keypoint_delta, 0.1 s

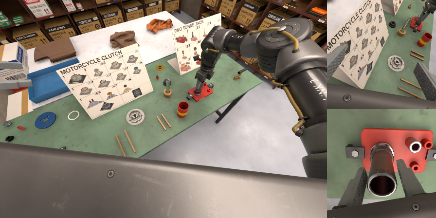R 224 569 512, 0 100 -1, 69 0 72, 48. L -449 279 293, 62 53 58, 71 -5 -70, 110. Base. Camera 671, 0 86 51, 100 0 0

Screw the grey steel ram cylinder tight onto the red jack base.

R501500500523500486476500515 L500500500 B500500500
